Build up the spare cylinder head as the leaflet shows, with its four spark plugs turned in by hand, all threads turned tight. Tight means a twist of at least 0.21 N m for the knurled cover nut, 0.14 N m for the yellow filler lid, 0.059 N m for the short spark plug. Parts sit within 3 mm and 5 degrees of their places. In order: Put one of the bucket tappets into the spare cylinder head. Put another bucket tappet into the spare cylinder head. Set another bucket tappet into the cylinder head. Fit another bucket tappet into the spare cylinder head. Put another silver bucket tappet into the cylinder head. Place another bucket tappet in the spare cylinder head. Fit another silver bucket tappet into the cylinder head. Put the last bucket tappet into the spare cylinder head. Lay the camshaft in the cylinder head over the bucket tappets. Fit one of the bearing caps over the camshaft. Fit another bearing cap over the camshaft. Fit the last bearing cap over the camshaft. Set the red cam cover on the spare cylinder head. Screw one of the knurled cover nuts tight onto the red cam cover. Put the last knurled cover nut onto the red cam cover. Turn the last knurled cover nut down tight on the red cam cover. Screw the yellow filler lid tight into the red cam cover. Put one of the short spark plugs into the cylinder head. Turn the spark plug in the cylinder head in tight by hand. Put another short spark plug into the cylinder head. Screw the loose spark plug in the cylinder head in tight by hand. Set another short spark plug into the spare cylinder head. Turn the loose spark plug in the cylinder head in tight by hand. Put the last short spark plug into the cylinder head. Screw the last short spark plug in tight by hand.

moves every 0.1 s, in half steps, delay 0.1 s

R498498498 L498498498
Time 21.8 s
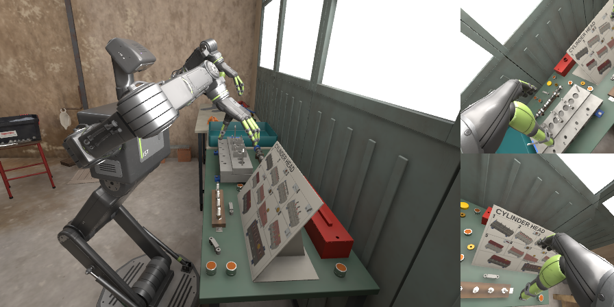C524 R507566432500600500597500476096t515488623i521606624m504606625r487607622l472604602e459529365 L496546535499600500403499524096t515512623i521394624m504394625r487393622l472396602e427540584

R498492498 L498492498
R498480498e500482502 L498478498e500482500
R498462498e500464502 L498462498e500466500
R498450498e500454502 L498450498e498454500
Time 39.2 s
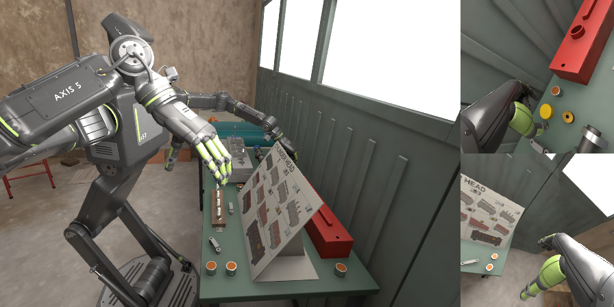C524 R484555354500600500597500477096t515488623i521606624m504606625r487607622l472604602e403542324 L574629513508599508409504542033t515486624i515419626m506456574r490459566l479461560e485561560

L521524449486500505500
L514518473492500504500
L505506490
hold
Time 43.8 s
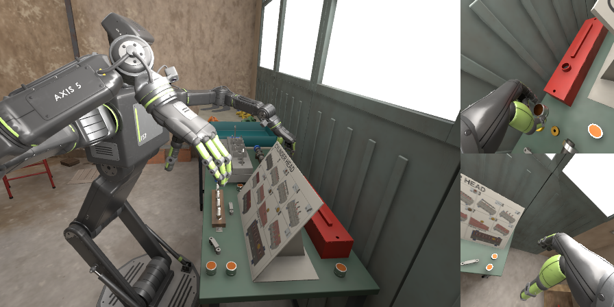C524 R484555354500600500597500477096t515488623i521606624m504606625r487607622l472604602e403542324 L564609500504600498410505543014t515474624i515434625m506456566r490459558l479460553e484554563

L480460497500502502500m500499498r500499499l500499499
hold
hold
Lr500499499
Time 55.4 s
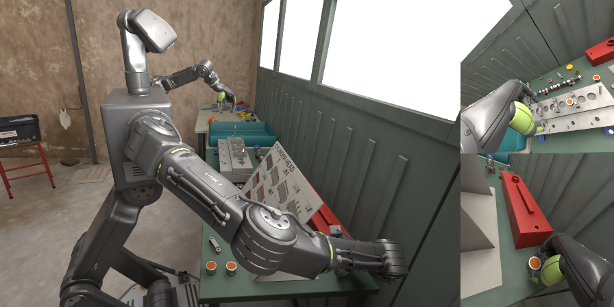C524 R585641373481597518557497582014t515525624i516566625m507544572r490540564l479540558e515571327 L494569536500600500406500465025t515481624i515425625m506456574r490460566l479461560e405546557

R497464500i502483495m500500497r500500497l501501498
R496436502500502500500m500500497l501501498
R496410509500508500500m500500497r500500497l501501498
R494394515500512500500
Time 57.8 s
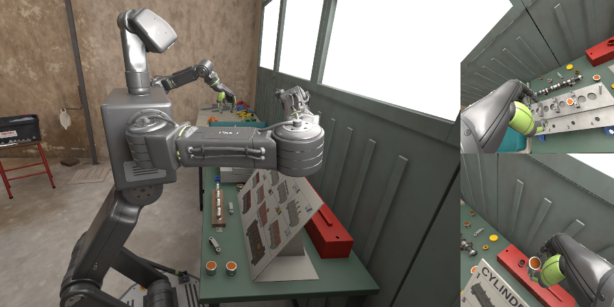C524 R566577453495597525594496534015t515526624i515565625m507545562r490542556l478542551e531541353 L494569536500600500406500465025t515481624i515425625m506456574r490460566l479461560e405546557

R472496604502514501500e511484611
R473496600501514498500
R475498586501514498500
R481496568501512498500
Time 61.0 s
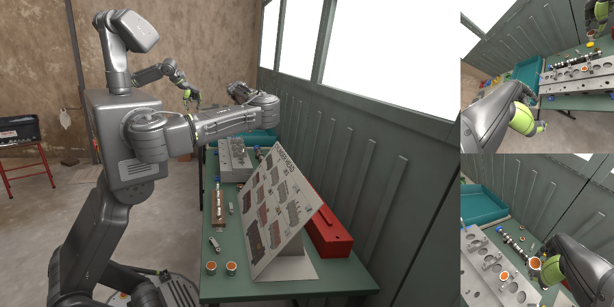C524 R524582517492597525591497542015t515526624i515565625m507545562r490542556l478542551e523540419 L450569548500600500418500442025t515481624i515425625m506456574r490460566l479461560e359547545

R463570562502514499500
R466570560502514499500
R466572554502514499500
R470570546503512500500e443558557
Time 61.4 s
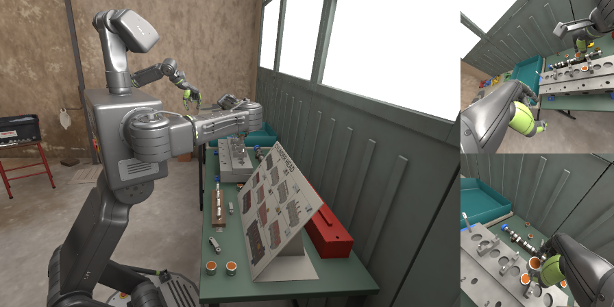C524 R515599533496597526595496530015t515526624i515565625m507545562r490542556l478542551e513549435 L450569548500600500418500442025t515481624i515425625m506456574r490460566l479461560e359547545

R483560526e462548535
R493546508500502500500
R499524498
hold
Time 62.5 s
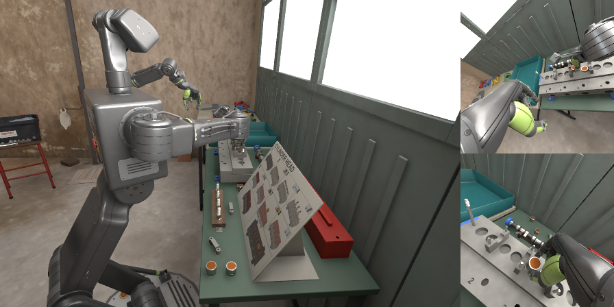C524 R512612538497597526596496526015t515526624i515565625m507545562r490542556l478542551e505559443 L450569548500600500418500442025t515481624i515425625m506456574r490460566l479461560e359546545

hold
R500496497
hold
R500498497
R500502497
R500506497e494518505
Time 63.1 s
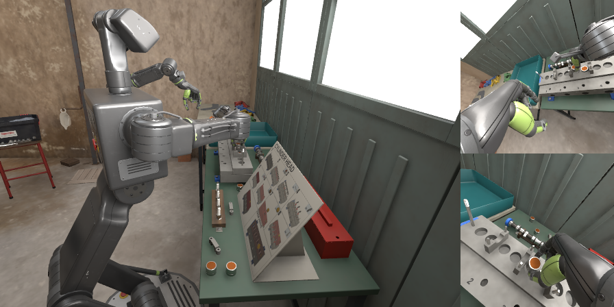C524 R512612538497597526596496526015t515526624i515565625m507545562r490542556l478542551e505559443 L450569548500600500418500442025t515481624i515425625m506456574r490460566l479461560e359546545

R503506498e494522502
R503506498e494518502
R502504496
R502506496
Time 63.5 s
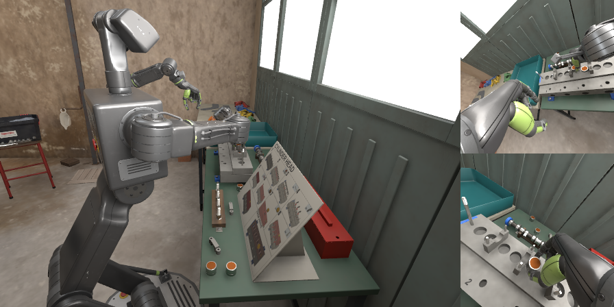C524 R513614538497597526596496526015t515526624i515565625m507545562r490542556l478542551e505562443 L450569548500600500418500442025t515481624i515425625m506456574r490460566l479461560e359546545

R503504498
R500506497
R500508497
R500508497
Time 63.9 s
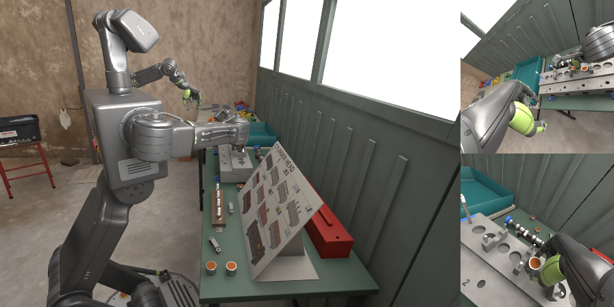C524 R514615538497597526596496526015t515526624i515565625m507545562r490542556l478542551e504563443 L450569548500600500418500442025t515481624i515425625m506456574r490460566l479461560e359546545

R499506496
R498506497
R499506496
R500506497
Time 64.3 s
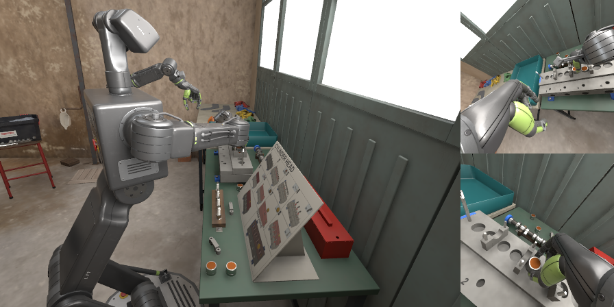C524 R513618538497597526596496526015t515525624i515565625m507545562r490542556l478542551e504565443 L450569548500600500418500442025t515481624i515425625m506456574r490460566l479461560e359546545

R500506497
R500506497
hold
hold
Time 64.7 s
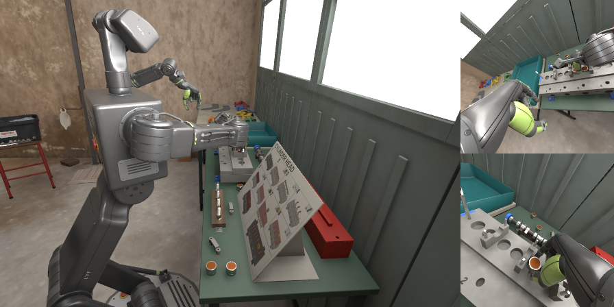C524 R513620538497597526596496526015t515525624i515565625m507545562r490542556l478542551e504566443 L450569548500600500418500442025t515481624i515425625m506456574r490460566l479461560e359546545

Rt502513497i502488497
Rt501504499i501496499
Rt500499500i500501500
Rt500497500i500503500
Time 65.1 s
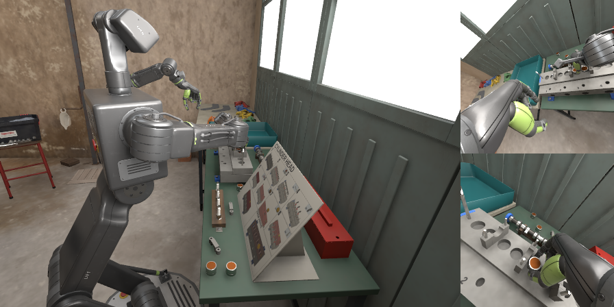C524 R513620538497597526596496526015t515525624i515566625m507545562r490542556l478542551e504566443 L450569548500600500418500442025t515481624i515425625m506456574r490460566l479461560e359546546

Rt500495500i500505500
Rt500487500i500515500m500499505r500500503l500499502
Rt500486500i500512500m500498507r500499504l501498507
Rt500486500m499499508r500498507l500498506
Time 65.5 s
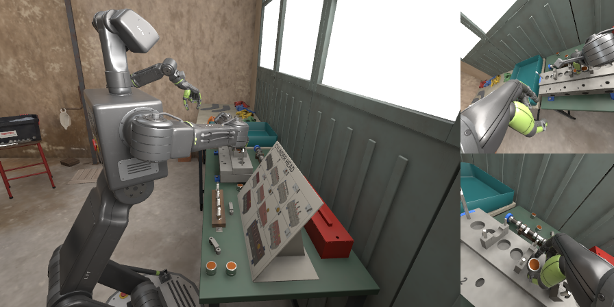C524 R514620539497597526596496526023t515520624i515572625m507545563r490542557l478541551e504566443 L450569548500600500418500442025t515481624i515425625m506456574r490460566l479461560e359546546

Rm499500506l500499505
Rm500500505r500499505l501499506
Rm500500503r500500502l501500506
Rt500500499m500500502r500500502l501500505
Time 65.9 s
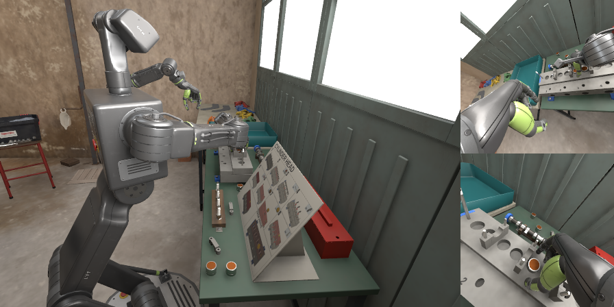C524 R514620538497597526596496526040t515507624i515580625m506544572r490540564l478539559e504566443 L450569548500600500418500442025t515481624i515425625m506456574r490460566l479461560e359546546

R499492496t500501500
R501468492500500497500t500502500l500500502
R508440484499502498500t500505501
R521424466496504498500t500505500l501499499e528454483
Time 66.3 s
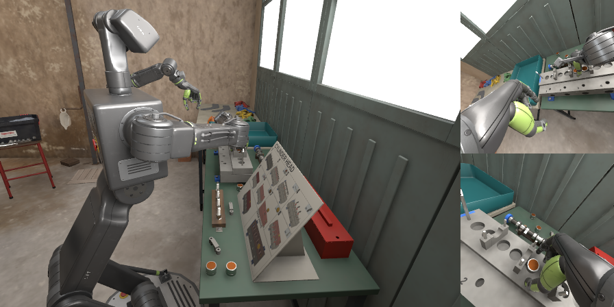C524 R514617538497597526596496526039t515508624i515580625m506544574r490540566l479539563e505565442 L450569548500600500418500442025t515481624i515425625m506456574r490460566l479461560e359546545

R532422447494504499500l501499497
R539426436493506498500t500502500
R544436433492506499500t500501500
R549446426492506499500l500500499
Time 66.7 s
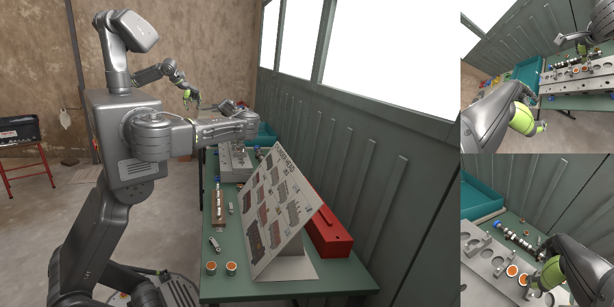C524 R519603530499597523597495524034t515512624i515580625m506544574r490540566l479538562e513555436 L450569548500600500418500442025t515481624i515425625m506456574r490460566l479461560e359546545

R553460418492506499500e541474442 Le500502500
R555478414490506497500l500501499e541480435
R556496413490506497500e536492436
R554520420492506499500e531510442
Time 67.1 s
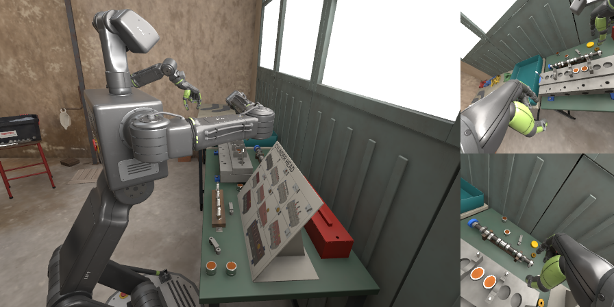C524 R530593514501599517598495519034t515513624i515580625m506544574r490540566l479538561e522550423 L450569548500600500418500442025t515481624i515425625m506456574r490460566l479461560e359547545

R547544430490506500500e521520453
R536568446489508499500e512530467
R523586464490508497500e503538488
R513598477492506499500e496548501
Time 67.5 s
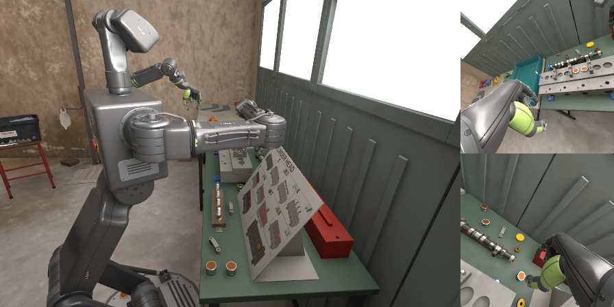C524 R542602496503600509599496514034t515513624i515580625m506544574r490540566l479539560e528554412 L450569548500600500418500442025t515481624i515425625m506456574r490460566l479461560e359547545

R510598484492506499500e490548510
R507598487492506499500e487550515
R506594488494504499500e487546513
R504574492e489536511
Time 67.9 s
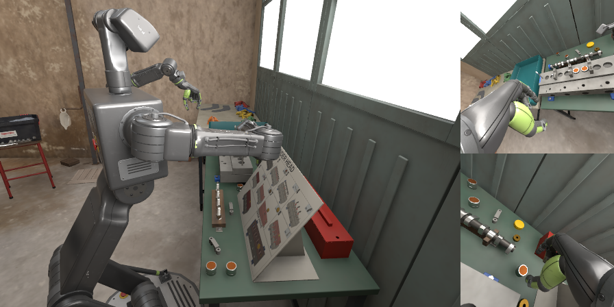C524 R545625492504600502599496510034t515513624i515580625m506544574r490540566l479539560e526564413 L450569548500600500418500442025t515481624i515425625m506456574r490460566l479461560e359546545

R502552496
R500526497
R498506497
hold
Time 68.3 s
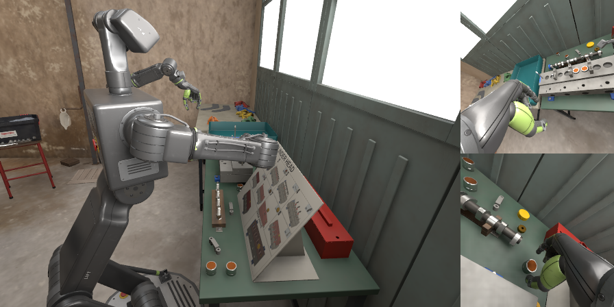C524 R545637492504600501599496509034t515513624i515580625m506544574r490540566l479539560e524570414 L450569548500600500418500442025t515481624i515425625m506456574r490460566l479461560e359547545

R500498497500502500500
R500498497
R499498498500500500500
hold
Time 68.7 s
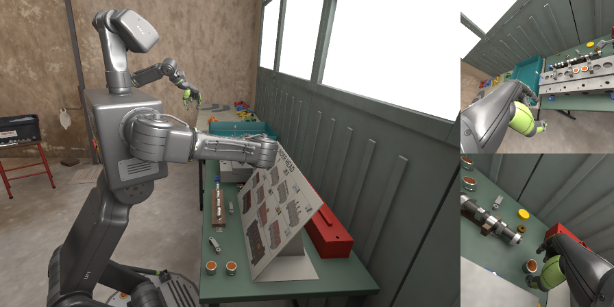C524 R545637492504600501600496508034t515513624i515580625m506544574r490540566l479539560e524570414 L450569548500600500418500442025t515481624i515425625m506456574r490460566l479461560e359546545

hold
R499502496t500505500i500495500
R499508496
R499516496i500495500
R498520497t500504500i500495500
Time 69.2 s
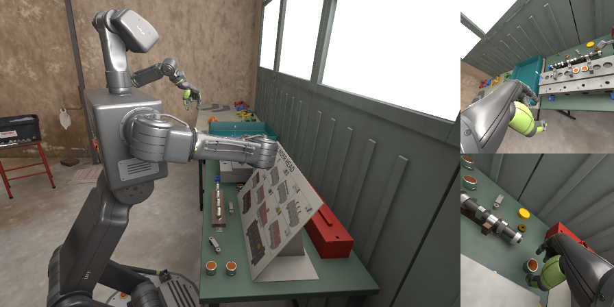C524 R545638491504600500600496509029t515516624i515577625m506544574r490540566l479539560e524571414 L450569548500600500418500442025t515481624i515425625m506456574r490460566l479461560e359546545

Ri500495500
R499502498t500503500i500495500
Rt500504500i500495500
R500498497i500495500
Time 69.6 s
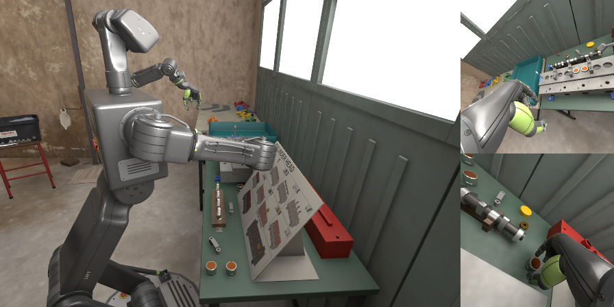C524 R545641491504600500600496509023t515520624i515572625m506544574r490540566l479539560e523573414 L450569548500600500418500442025t515481624i515425625m506456574r490460566l479461560e359546545

Rt500504500i500495500
Rt500504500i500495500
Ri500495500
R500496497i500496499l500500499
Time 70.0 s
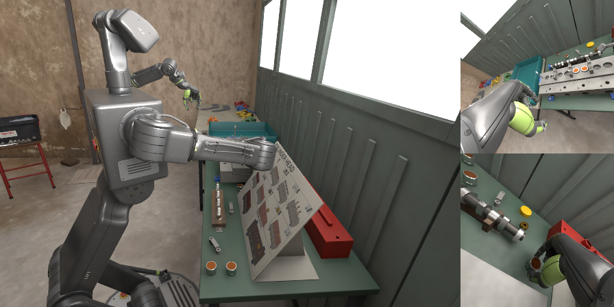C524 R545641491504600500600496509017t516523624i515567626m506544574r490540566l479539560e523573414 L450569548500600500418500442025t515481624i515425625m506456574r490460566l479461560e359546545

R500494497t500509498i501490497m500500498r500501498l500500498
R498488497t501516496i502485495m500500497r500500497l501500497
R498464497t501518495i502484495m500500497
R497438500500498500500t501519495i502483495m500500497r500500497l501501497
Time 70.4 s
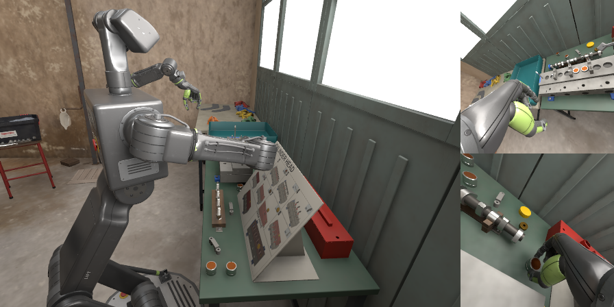C524 R545641491504600500600496509015t515524624i515565625m506544573r490540564l479539558e523572414 L450569548500600500418500442025t515481624i515425625m506456574r490460566l479461560e359546545

R491412502500492500500t501518495m500500497r500500497e513454494
R482398504500486500500i503483495m500500497l501500498e515442493
R479392506500484500500m500500497r500500497l500500498e512440496
R478392507500484500500e507446499
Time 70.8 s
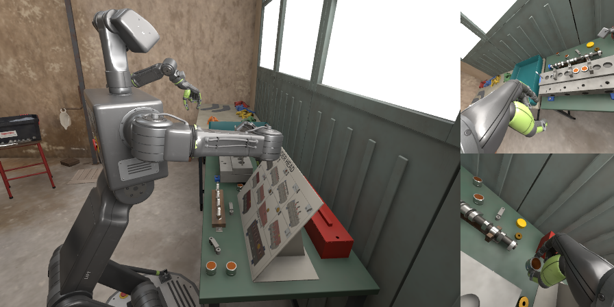C524 R543620493505600501599495516014t515525624i515565625m506544569r490540561l479540555e526563412 L450569548500600500418500442025t515481624i515425625m506456574r490460566l479461560e359546545

R478392507500482500500m500500497r500501497l500500498e506444495
R473398511500482500500t502517496m500500497l500501498
R450422521498482501500
R428444531498482501500m500501497r500501498l500501498
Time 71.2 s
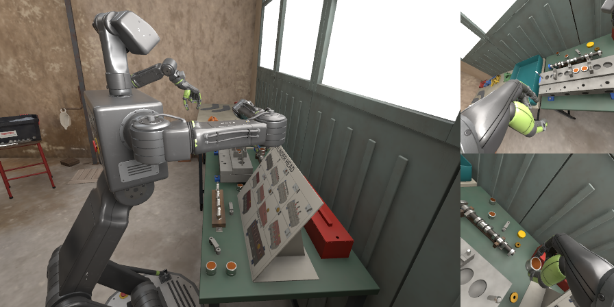C524 R537598495505600501596495529014t515525624i516565625m506544565r490541558l478540553e528551411 L450569548500600500418500442025t515481624i515425625m506456574r490460566l479461560e359547546

R428458531500484500500
R443460524500488500500
R470474511501494502500r500502499l500501499
hold
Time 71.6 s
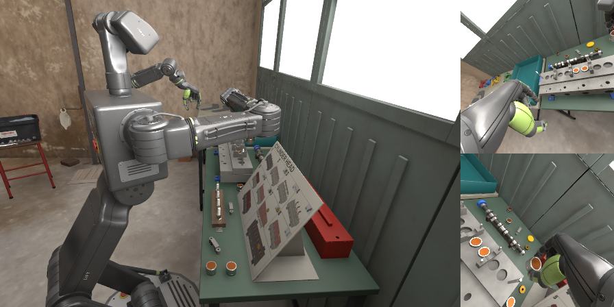C524 R524590502504600501592496538015t515525624i516565625m506545563r490541556l478541551e525546418 L450569548500600500418500442025t515481624i515425625m506456574r490460566l479461560e359547546

hold
hold
R499498498
hold
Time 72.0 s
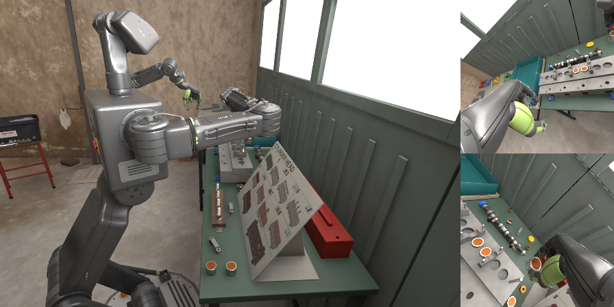C524 R523589502504600502592496539015t515525624i516565625m506545563r490543556l478542551e524546418 L450569548500600500418500442025t515481624i515425625m506456574r490460566l479461560e359547546

R497498500
hold
hold
R499498496t503517496
hold
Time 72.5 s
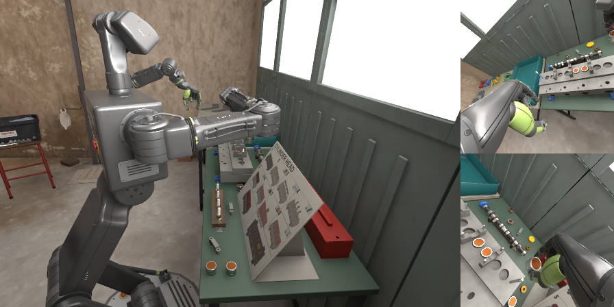C524 R523589502504600502592496539015t515525624i516565625m506545563r490543556l478542551e524546419 L450569548500600500418500442025t515481624i515425625m506456574r490460566l479461560e359547546

hold
B500501499
B500505496
B500512491
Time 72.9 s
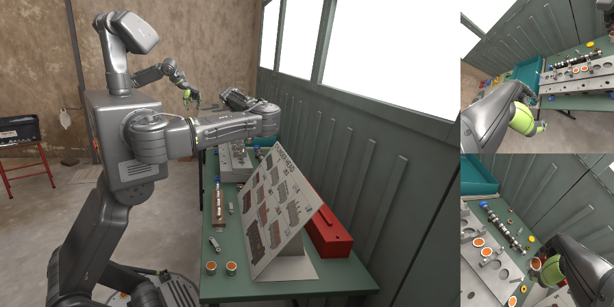C524 R523590502504600502592496539015t516525624i516565625m506545563r490543556l478542551e524546419 L450569548500600500418500442025t515481624i515425625m506456574r490460566l479461560e359547546

B501518485
B501524480
B502529476
B502534472
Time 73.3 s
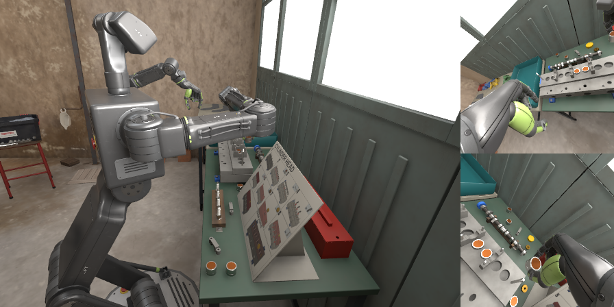C524 R522589503504600502594496535015t516525624i516565625m506545563r490543556l478542551e520546420 L452568552500600500416500446025t515481624i515425625m506456574r490460566l479461560e360547554

B502539468
B503543464
B504547460
B504550458
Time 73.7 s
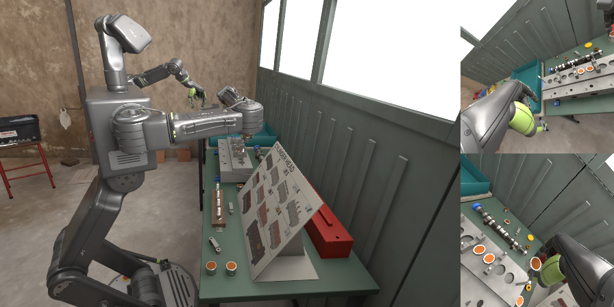C524 R521590507504600501596496527015t516525624i516565625m506545563r490543556l478542550e511546424 L455569561500600500412500453025t515481624i515425625m506456574r490460566l479461560e365547573

B503553456
B504556453
B505559451
B505560450
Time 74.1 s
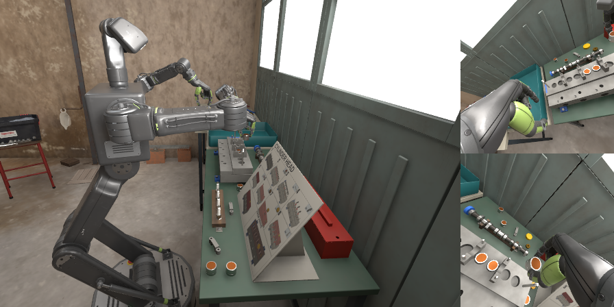C524 R520589512504600501599496512015t516525624i516565625m506545563r490543556l478542551e499546431 L463569576500600500406500467025t515481624i515425625m506456574r490460566l479461560e374547598

B504560449
B505560449
B505559451
B505559451
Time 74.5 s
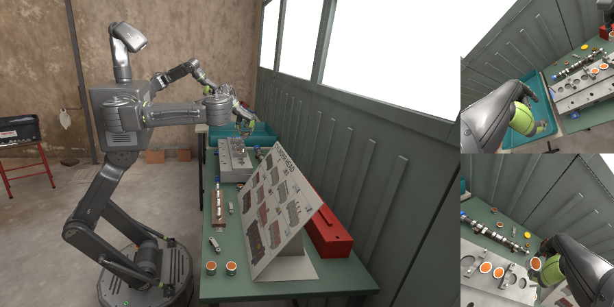C524 R520589518504600500600496497015t516525624i516565625m506545563r490543556l478542550e487546441 L473569590500600500402500481025t515481624i515425625m506456574r490460566l479461560e389547625

B504557452
B504555454
B503551458
B503548461
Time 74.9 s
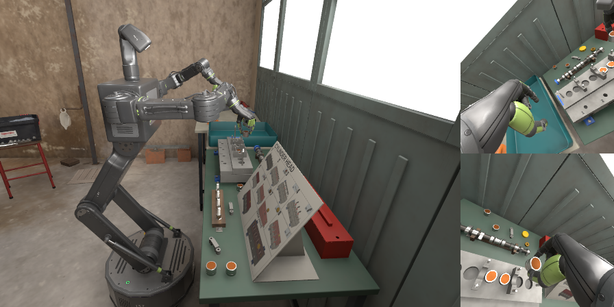C524 R520590523504600500599496484015t516525624i516565625m506545563r490543556l478542551e476546452 L483569600500600500400500495025t515481624i515425625m506456574r490460566l479461560e407547649

B503544463
B503540466
B502535471
B502530475
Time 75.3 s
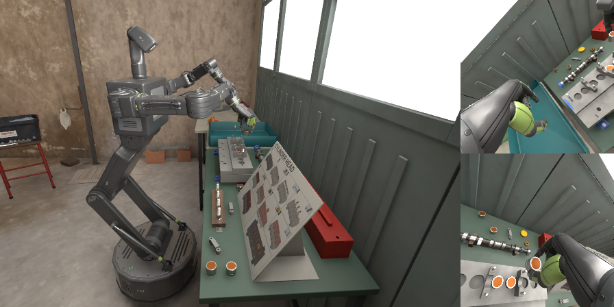C524 R521589528504600499596496471015t516525624i516565625m506545563r490543556l478542550e469546462 L495569609500600500400500508025t515481624i515425625m506456574r490460566l479461560e423547665

B501525479
B501519484
B500513490
B500507494
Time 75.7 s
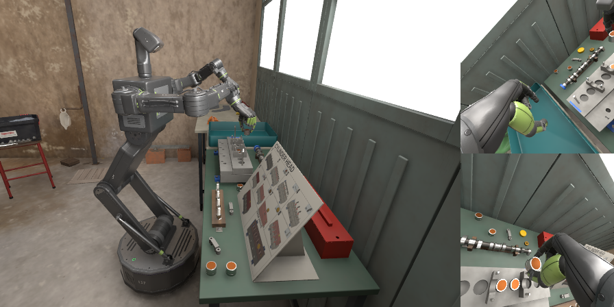C524 R522590530504600499594496465015t516525624i516565625m506545563r490543556l478542551e466546468 L501569613500600500401500514025t515481624i515425625m506456574r490460566l479461560e433547674

hold
hold
R498498498
hold
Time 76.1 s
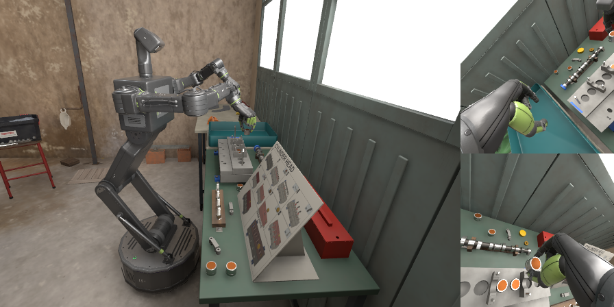C524 R522589530504600499593496464015t516525624i516565625m506545563r490543556l478542550e465546469 L502569613500600500401500515025t515481624i515425625m506456574r490460566l479461560e435547675

hold
hold
hold
hold
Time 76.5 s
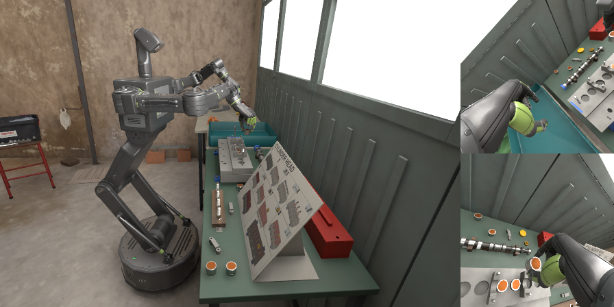C524 R522590531504600499593496464015t516525624i516565625m506545563r490543556l478542551e466546469 L502569614500600500401500515025t515481624i515425625m506456574r490460566l479461560e434547675

hold
hold
R489508519500492500500
R480520542500482500500
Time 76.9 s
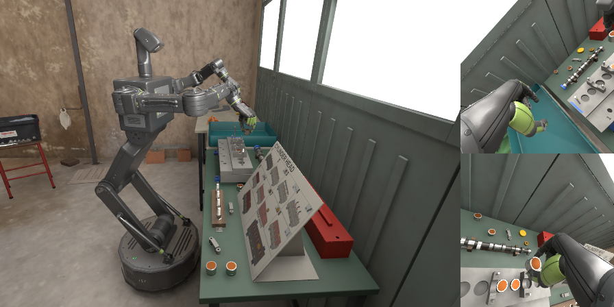C524 R522590530504600499593496464015t516525624i516565625m506545563r490543556l478542550e466546469 L502569614500600500401500515025t515481624i515425625m506456574r490460566l479461560e435547675

R474528559500472500500
R470534569500468500500
R470536572500466500500
R470538572500466500500e507518533
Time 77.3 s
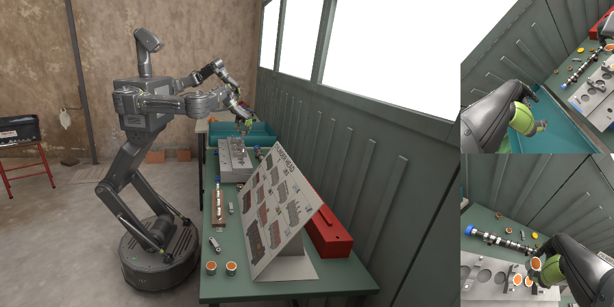C524 R518596543504600499598496482015t516525624i516565625m506545563r490543556l478542550e467550473 L502569614500600500401500515025t515481624i515425625m506456574r490460566l479461560e435547675

R470542567502468500500e506522531
R473550561502472500500e504530529
R481548538500482500500e503530525
R492540513e501520510
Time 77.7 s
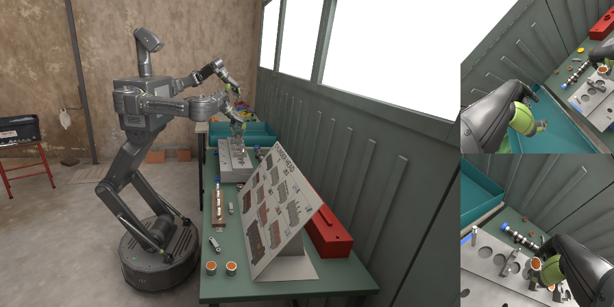C524 R512606558504600500600496506015t516525624i516565625m506545563r490543556l478542550e468555480 L502569614500600500401500515025t515481624i515425625m506456574r490460566l479461560e435547675

R496522499
R498504498502500498500
hold
hold
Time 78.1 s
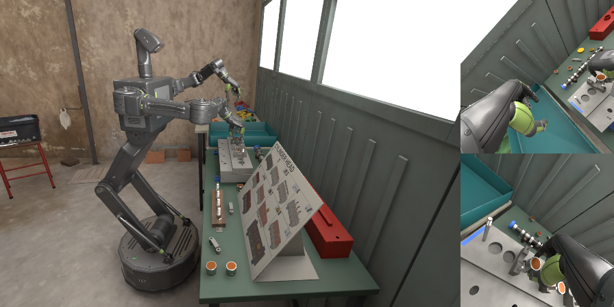C524 R511612560504600500600496509015t516525624i516565625m506545563r490543556l478542550e468558481 L502569614500600500401500515025t515481624i515425625m506456574r490460566l479461560e435547675

hold
hold
R497496495
hold
hold
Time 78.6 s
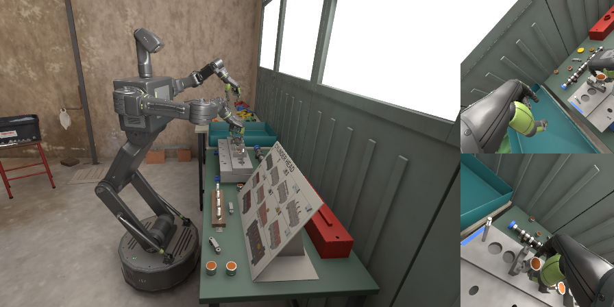C524 R511612560504600501600496509015t516525624i516565625m506545563r490543556l478542550e468558481 L502569614500600500401500515025t515481624i515425625m506456574r490460566l479461560e435547675

hold
R500514502
R501530506
R499530506
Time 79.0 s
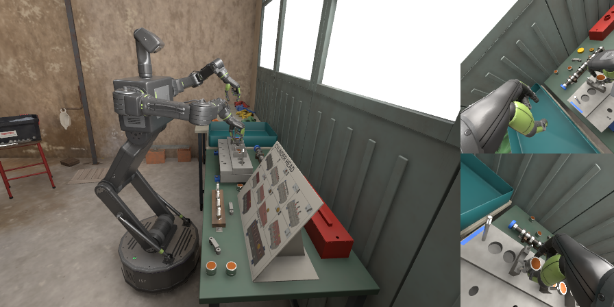C524 R511614560504600500600496509015t516525624i516565625m506545563r490543556l478542550e468559481 L502569614500600500401500515025t515481624i515425625m506456574r490460566l479461560e435547675

R498520502
R496516499
R496514497
hold
